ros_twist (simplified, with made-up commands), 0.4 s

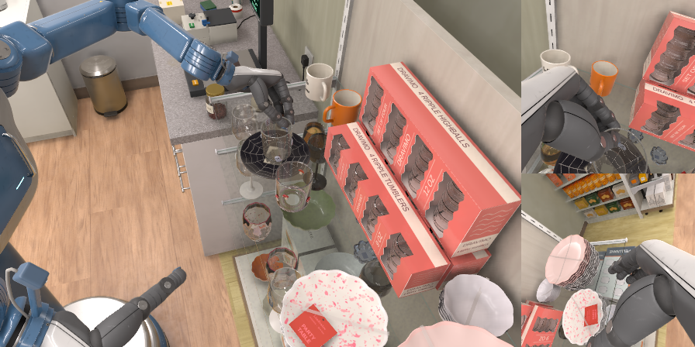R 662 -301 286, 64 62 -45, 47 -79 -40, 136, tips 21 -15 175, 30 148 177, 6 149 178, -18 150 173, -40 147 146. L 761 362 113, 55 -47 -69, -61 -79 5, 0, tips 21 -53 176, 29 -71 178, 6 -75 178, -18 -70 173, -39 -73 155. Camera 777 -517 874, -7 66 -75, 100 9 -1

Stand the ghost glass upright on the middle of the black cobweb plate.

right_twist: {linear: {x: 0.000, y: 0.000, z: 0.000}, angular: {x: 0.00, y: 0.00, z: 0.00}}
right_gripper: {position: 0.136}
right_thumb: {thumb_x: 0.000, thumb_y: 0.000, thumb_z: 0.000}
right_index: {index_x: 0.000, index_y: 0.000, index_z: 0.000}
right_middle: {middle_x: 0.000, middle_y: 0.000, middle_z: 0.000}
right_ring: {ring_x: 0.000, ring_y: 0.000, ring_z: 0.000}
right_little: {little_x: 0.000, little_y: 0.000, little_z: 0.000}
left_twist: {linear: {x: -0.002, y: -0.002, z: -0.018}, angular: {x: -0.09, y: 0.07, z: 0.00}}
left_gripper: {position: 0.000}
left_thumb: {thumb_x: 0.005, thumb_y: 0.000, thumb_z: 0.000}
left_index: {index_x: 0.000, index_y: 0.000, index_z: 0.000}
left_middle: {middle_x: 0.000, middle_y: 0.000, middle_z: 0.000}
left_ring: {ring_x: 0.000, ring_y: 0.000, ring_z: 0.000}
left_little: {little_x: 0.000, little_y: 0.000, little_z: 0.000}
